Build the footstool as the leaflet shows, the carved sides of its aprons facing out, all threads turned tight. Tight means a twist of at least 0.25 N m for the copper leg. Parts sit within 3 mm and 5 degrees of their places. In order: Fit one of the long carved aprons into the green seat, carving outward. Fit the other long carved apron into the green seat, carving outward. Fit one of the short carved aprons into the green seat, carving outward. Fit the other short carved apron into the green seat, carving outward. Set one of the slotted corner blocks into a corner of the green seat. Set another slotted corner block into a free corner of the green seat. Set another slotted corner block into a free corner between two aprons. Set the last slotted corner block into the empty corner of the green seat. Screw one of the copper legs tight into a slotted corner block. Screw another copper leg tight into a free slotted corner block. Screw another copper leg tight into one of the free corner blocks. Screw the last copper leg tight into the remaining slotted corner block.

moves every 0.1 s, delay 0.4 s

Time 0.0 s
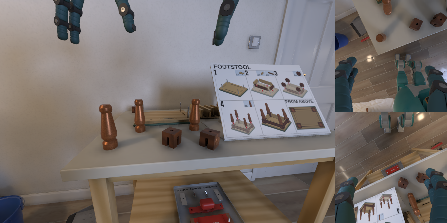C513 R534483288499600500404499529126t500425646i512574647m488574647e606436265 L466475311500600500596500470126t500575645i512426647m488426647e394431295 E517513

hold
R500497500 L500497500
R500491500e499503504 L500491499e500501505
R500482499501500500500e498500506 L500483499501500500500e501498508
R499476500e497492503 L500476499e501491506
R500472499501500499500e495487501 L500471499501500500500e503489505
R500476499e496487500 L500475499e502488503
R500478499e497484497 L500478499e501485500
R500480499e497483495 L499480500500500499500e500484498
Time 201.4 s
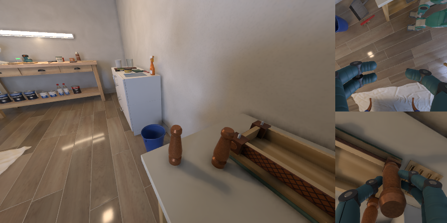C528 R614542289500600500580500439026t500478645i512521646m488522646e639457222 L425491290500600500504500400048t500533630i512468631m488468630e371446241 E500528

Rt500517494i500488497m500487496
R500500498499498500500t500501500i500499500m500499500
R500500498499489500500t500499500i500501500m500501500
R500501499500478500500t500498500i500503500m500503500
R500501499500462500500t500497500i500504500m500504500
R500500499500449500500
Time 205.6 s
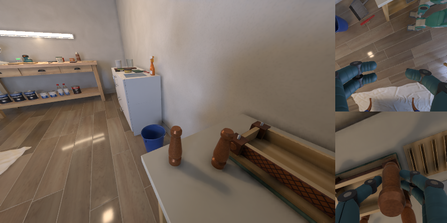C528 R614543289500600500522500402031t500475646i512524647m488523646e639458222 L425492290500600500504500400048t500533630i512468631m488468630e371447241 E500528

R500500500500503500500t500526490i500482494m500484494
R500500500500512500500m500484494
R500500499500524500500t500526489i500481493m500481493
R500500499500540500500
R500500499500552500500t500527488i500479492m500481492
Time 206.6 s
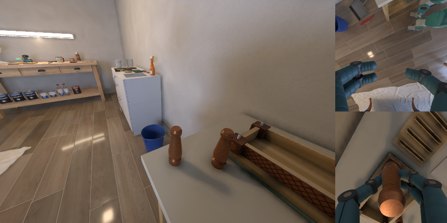C528 R614543289500600500457500410026t500477645i512521646m488520646e639459222 L425492290499600500504500400048t500533630i512468631m488468630e371447241 E500528

R500500499500558500500
R499500499500558500500
R499500499500558500500t500528487i500479492m500480492
R499500499500558500500t500531485i500477491m500478491
R499500499500558500500i500477490
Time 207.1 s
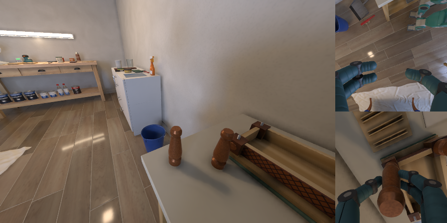C528 R614543289500600500400500495026t500477645i512521646m488520646e639458222 L425491290499600500504500400048t500533630i512468631m488468630e371446240 E500528

R499500500500558499500
R499500500500558499500
R499500500500558500500
R499500500501558500500e500496501
R499500500500558500500
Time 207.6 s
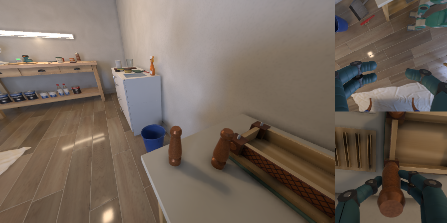C528 R615543288499600500448500585026t500477645i512521646m488520646e639458222 L425492290499600500504500400048t500533630i512468631m488468630e371447240 E500528

R499500500500558500500t500529487i500478492m500479492
R499500501501559500500t500529486i500478491m500478491
R499500501501558500500t500531485i500476490m500477490
R500500501500558500500
R500500501500559500500
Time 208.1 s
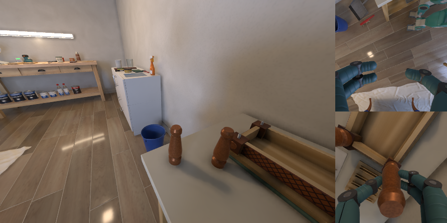C528 R615542288500600500550500587026t500477645i512521646m488520646e639457222 L425491290500600500504500400048t500533630i512468631m488468630e371446241 E500528

R500500501500558499500t500528487i500478491m500479491
R500500501500558499500t500529486
R500500501500558500500t500531485i500476490m500477490
R500500500501554500500
R501500500500534500500t500528487i500478491m500479491
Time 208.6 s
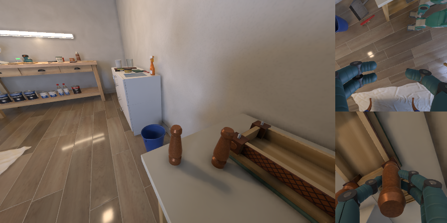C528 R614543288500600500600500498026t500477645i512521646m488520646e639457222 L425491290500600500504500400048t500533630i512468631m488468630e371446241 E500528

R501500500500513500500t500522491i500483494m500484494
Rt500522492
Rt500525490i500481493m500482493
Rt500517494i500487496m500487496
Rt500506498i500495499m500496499
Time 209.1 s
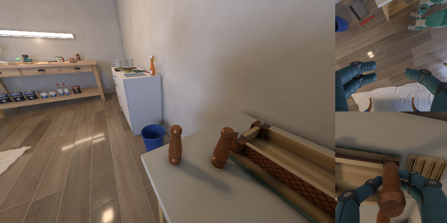C528 R614543288500600500566500424026t500477645i512521646m488520646e639457222 L425491290500600500504500400048t500533630i512468631m488468630e371446241 E500528

R500500500500498500500t500499500i500501500m500501500
R500500500500490500500t500498500i500502500m500502500
R500500500500479500500t500498500i500503500m500503500
R500501500500463500500t500497500i500503500m500503500
R500500500500450500500m500503500
R500500500499444500500t500499500i500503500m500504500
R500500500499443500500e499497501 Le500501500
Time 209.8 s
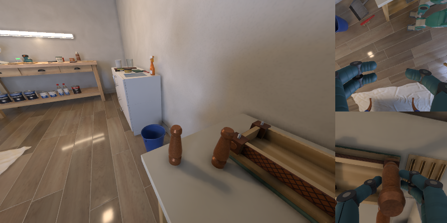C528 R614542288500600500570500428031t500474645i512523646m488522646e639457222 L425491290500600500504500400048t500533630i512468631m488468630e371446241 E500528

R500500500500442500500
R500499501500442501500t500499500i500501500
R500502499499443501500m500501500
R500500500500443500500
R500500500500443500500
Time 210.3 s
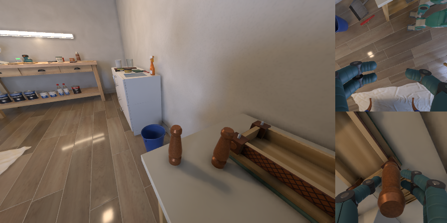C528 R614543288500600500600500507038t500472645i512527647m488527647e639457222 L425491290500600500504500400048t500533630i512468631m488468630e371447241 E500528

R500500500500442500500
R500500500500442500500
R500500500499443500500
R500500500499443500500
R500500500499443501500
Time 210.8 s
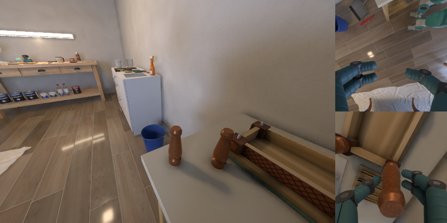C528 R614543288500600500542500591040t500471645i512528647m488528647e639457222 L425491290500600500504500400048t500533630i512468631m488468630e371447241 E500528

R500500500500442501500
R500500500500442500500
R500500500500442500500
R500500500500442500500
R500500500500442500500e499497501 Le500500500
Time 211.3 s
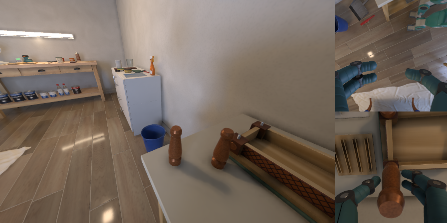C528 R614543288500600500441500581040t500471645i512528647m488528647e639458222 L425491290500600500504500400048t500533630i512468631m488468630e371447241 E500528

R500500500500447500500
R500500500500466500500
R500500500
R500500501500498500500
hold
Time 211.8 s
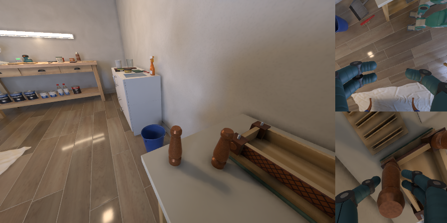C528 R614543288500600500401500487040t500471645i512528647m488528647e639458222 L425491290500600500504500400048t500533630i512468631m488468630e371447241 E500528

R500500500
Rt500504500i500496500m500496500
Rt500505500i500495500m500495500
Ri500495500m500495500
Rt500502500i500495500m500495500
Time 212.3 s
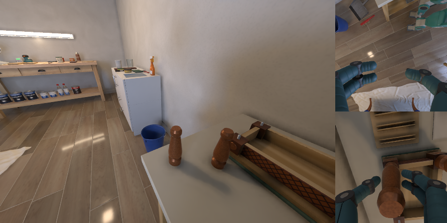C528 R614543289500600500409500458040t500471645i512528647m488528647e639458222 L425492290500600500504500400048t500533630i512468631m488468630e371447241 E500528

R499500500500501500500t500499500i500495500m500495500
Rt500501500i500499500m500499500
R500500500t500514496i500492497m500492497
Rt500527490i500483494m500483494
R500500500500503500500t500533484i500477490m500477490
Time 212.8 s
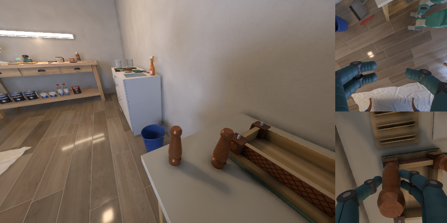C528 R614543288500600500409500459031t500474646i512522647m488523647e639458222 L425491290500600500504500400048t500533630i512468631m488468630e371447241 E500528

R500500500500513500500i500477490m500477490
R499500500500524500500t500532484i500475490m500475490
R499500499500537500500
R499500499500547500500
R499500500500552500500
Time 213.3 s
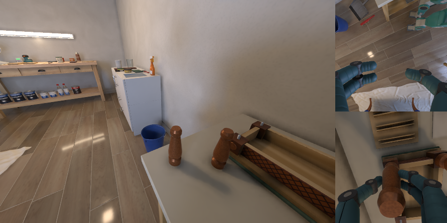C528 R614543288500600500407500463026t500477645i512521646m488521646e639458222 L425491290499600500504500400048t500533630i512468631m488468630e371447241 E500528

R499500500500554500500
R499500500500554500500
R499500500500554500500
R499500500500553499500
R499500500500553499500
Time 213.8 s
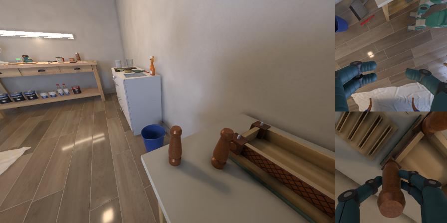C528 R615543288500600500408500539026t500477645i512520646m488520646e639458222 L425491290499600500504500400048t500533630i512468631m488468630e371447241 E500528

R499501500500553500500
R499502500501553500500
R499502500501554500500
R499502501500552500500e499498502 Le500500500
R500502501500546500500
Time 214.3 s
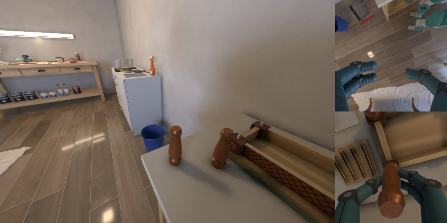C528 R615544288500600500481500598026t500477645i512520646m488520646e639458222 L425491290499600500504500400048t500533630i512468631m488468630e371447241 E500528

R500502501500540500500
R500502501500536500500
R500503501500535500500
R500503501500536500500
R500502500500536500500
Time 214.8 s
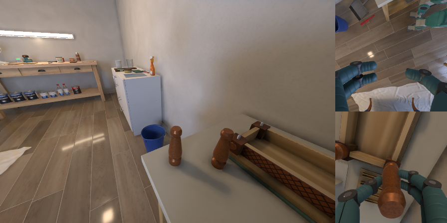C528 R614544288500600501566500575026t500477645i512520646m488520646e639458222 L425492290500600500504500400048t500533630i512468631m488468630e371447241 E500528

R500503500500536500500
R500503501500534500500
R500503501500522500500
R501503499
R501503498499503500500
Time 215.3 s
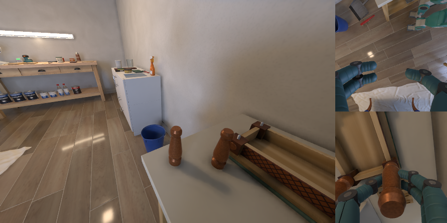C528 R614544288500600500598500520026t500477645i512521646m488521646e639458222 L425492290500600500504500400048t500533630i512468631m488468630e371447241 E500528

hold
hold
R501502498500499500500t500523490i500482493m500480493
R501501498500496500500t500508497i500494498m500493498
R501501498499495500500t500499500i500501500m500501500
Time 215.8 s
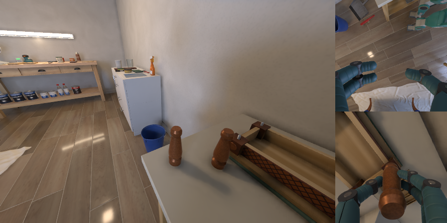C528 R614544289500600501600500495025t500478644i512519646m488522646e639458222 L425492290500600500504500400048t500533630i512468631m488468630e371447241 E500528

R500500498499496500500t500498500i500502500m500502500
R500500498500497500500t500498500i500503500m500503500
Rt500497500i500504500m500504500
Rt500489500i500513500m500510500
Rt500489501i500513500
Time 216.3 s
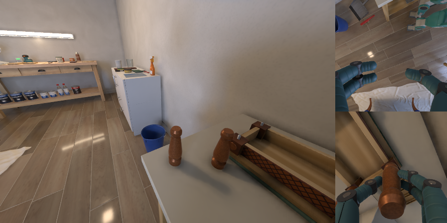C528 R614544289500600500600500501029t500476645i512521646m488523647e639458222 L425492290500600500504500400048t500533630i512468631m488468630e371447241 E500528

Rt500494501i500508500
Ri500502500
R500495500
R500487500
R500475500
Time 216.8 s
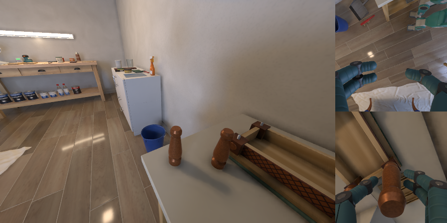C528 R614544288500600501600500503051t500465645i512534646m488533647e639458222 L425492290500600500504500400048t500533630i512468631m488468630e371447241 E500528

R500462500
R500455500500499500500
R500457500499496501500
R496466501499490501500
R489478503500483500500
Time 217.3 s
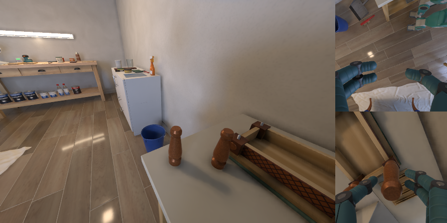C528 R614536288500600501600500503052t500465646i512534646m488534647e638455221 L425492290499600500504500400048t500533630i512468631m488468630e371447241 E500528

R474489506500472500500
R456495509499461500500
R445498512499455500500e496521538
R440499514500452500500e491522545
R438500514500451500500e486523550
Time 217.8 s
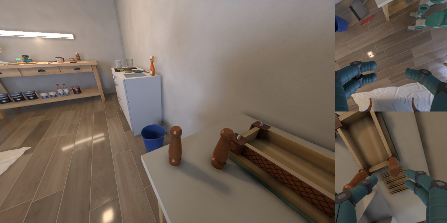C528 R611518289500600501598500522052t500465646i512534646m488534647e638450218 L425492290499600500504500400048t500533630i512468631m488468630e371447241 E500528

R438501513500452500500
R438500513500452500500
R439499513500452501500
R439503513499451500500
R439507513499451500500
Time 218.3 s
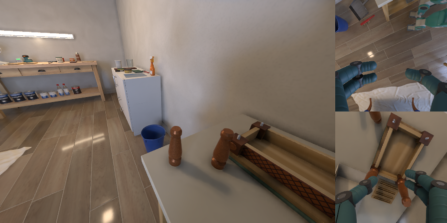C528 R580517295500600500546500589052t500465646i512534646m488534647e634460239 L425492290499600500504500400048t500533630i512468631m488468630e371447241 E500528

R441512513500452500500
R443518513500452501500e455512534
R444523512500451501500
R445527512500451501500
R447530511500452500500
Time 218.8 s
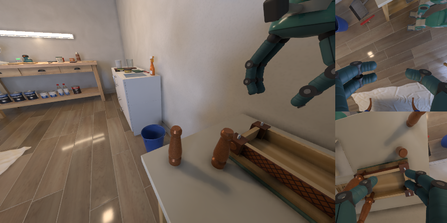C528 R547518302500600500459500591052t500465646i512534646m488534647e615471266 L425491290499600500504500400048t500533630i512468631m488468630e371447241 E500528

R449528511500454500500
R457524509500462500500
R471517506500473501500
R485509504501485501500
R494503501
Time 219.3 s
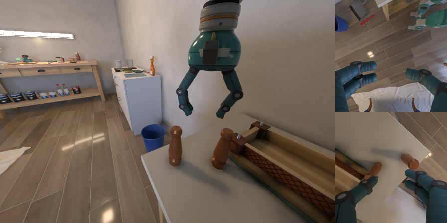C528 R517532308500600499403500525052t500465646i512534646m488534647e590479282 L425492290499600500504500400048t500533630i512468631m488468630e371447241 E500528

R499500500500499500500
hold
hold
R499506500
R497512501500500501500
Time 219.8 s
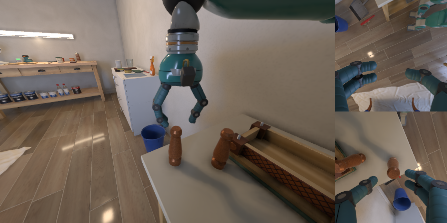C528 R506538310500600500400500491052t500465646i512534646m488534647e577483285 L425492290499600500504500400048t500533630i512468631m488468630e371447241 E500528

R497516501
R499517501
R500516500
R500513500
R500507500
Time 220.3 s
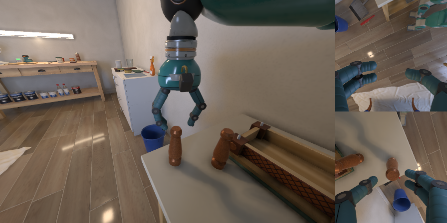C528 R505541311499600500400499490052t500465646i512534646m488534647e576484285 L425492290500600500504500400048t500533630i512468631m488468630e371447241 E500528

hold
hold
Rt500505500i500496500m500496500
Ri500495500m500495500
Rt500505500i500495500m500495500
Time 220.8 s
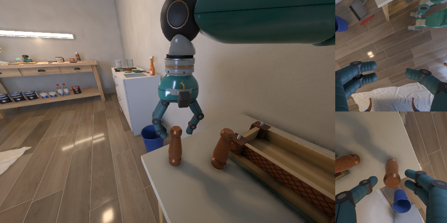C528 R505548311499600500400499491052t500465646i512534646m488534647e576488284 L425492290500600500504500400048t500533630i512468631m488468630e371447241 E500528

Rt500506500i500495500m500495500
Rt500506500i500495500m500495500
Rt500506500i500495500m500495500
Rt500506500i500495500m500495500
Rt500506500i500495500m500495500
Rt500506500i500495500m500495500
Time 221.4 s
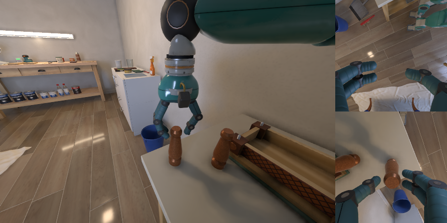C528 R505548311499600500400499491039t500472646i512528647m488528647e576488284 L425492290500600500504500400048t500533630i512468631m488468630e371447241 E500528

Rt500501500i500499500m500495500
Rt500502499m500499500
Rt500514495i500490497m500491497
Rt500526488i500481493m500483493
hold
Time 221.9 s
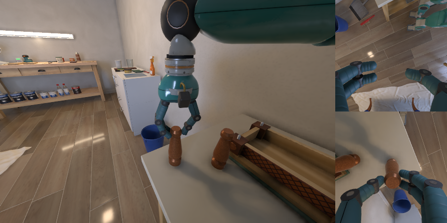C528 R505548311499600500400499491026t500479646i512523647m488521647e576488284 L425492290500600500504500400048t500533630i512468631m488468630e371447241 E500528

Ri500481493m500482493
Rt500522490
hold
hold
R502493502500499500500
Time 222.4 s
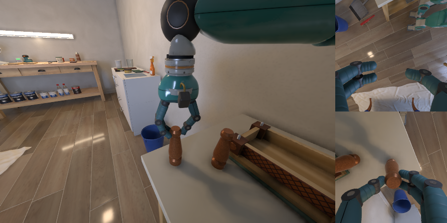C528 R505548311499600500400499491022t500482645i512522646m488520646e576488284 L425492290500600500504500400048t500533630i512468631m488468630e371447241 E500528

R506485506500496500500
R517482519500487500500
R530483530500477500500t500524489i500479493m500481493
R543484533500471500500t500526487i500477491m500479491e524482497
R551485530500469500500t500529485i500475490m500476490e529482494
R554485525500468500500t500530483i500474489m500475489
R555485522500467500500t500530484
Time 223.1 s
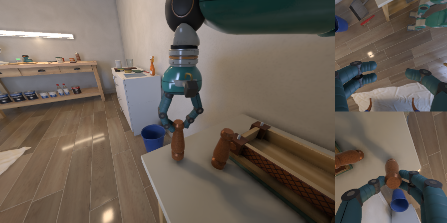C528 R508543314500600500402500482022t500482645i512522646m488520646e578485285 L425492290500600500504500400048t500533630i512468631m488468630e371447241 E500528

R556486521500468500500
R557486520500468500500
R558485517500467499500
R557485512500467499500
R555486507500469500500
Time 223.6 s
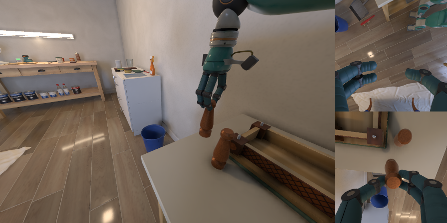C528 R535535330499600500427500432021t500482645i512522646m488520646e593477281 L425492290500600500504500400048t500533630i512468631m488468630e371447241 E500528

R551488503500472500500e521489485
R539492500500479499500
R524494498500486499500
R511499498499493500500
hold
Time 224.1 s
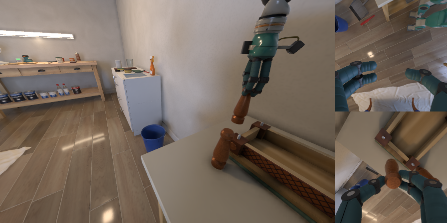C528 R566527338500600500477500403021t500482645i512522646m488520646e606471274 L425492290500600500504500400048t500533630i512468631m488468630e371447241 E500528

hold
hold
R504500500
R508502500
R513504500499500499500
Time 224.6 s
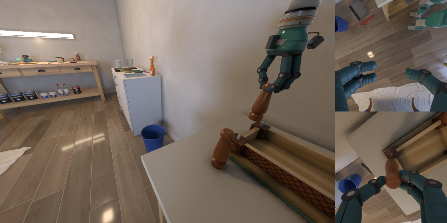C528 R578525338500600499500499400021t500482645i512522646m488520646e611469270 L425492290500600500504500400048t500533630i512468631m488468630e371447241 E500528

R515504500498500499500
R513503500
R510502500
R506501500
hold
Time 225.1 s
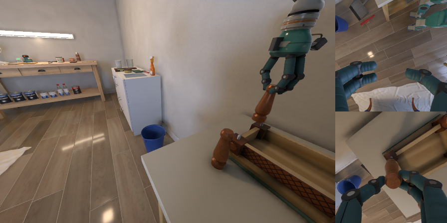C528 R582526338501600498500498400021t500482645i512522646m488520646e611470270 L425492290500600500504500400048t500533630i512468631m488468630e371447241 E500528

hold
hold
R500503500
R500505500
R500507500
R500506500
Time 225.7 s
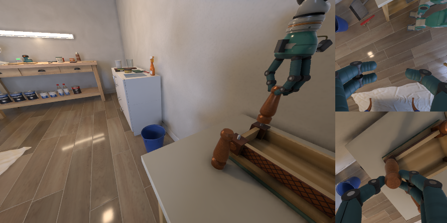C528 R585527338501600498500498400021t500482645i512522646m488520646e612470269 L425492290500600500504500400048t500533630i512468631m488468630e371447240 E500528

hold
hold
hold
R500500500
R500502500
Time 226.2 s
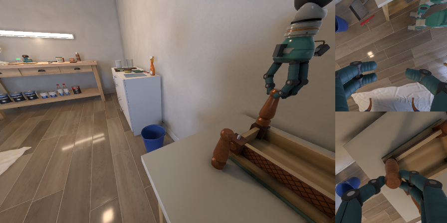C528 R586530338501600497500497400021t500482645i512522646m488520646e612471269 L425492290500600500504500400048t500533630i512468631m488468630e371447240 E500528

R500503500
R500503500
R499502500
R499503500t500529485i500473488
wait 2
R500502500499511499500
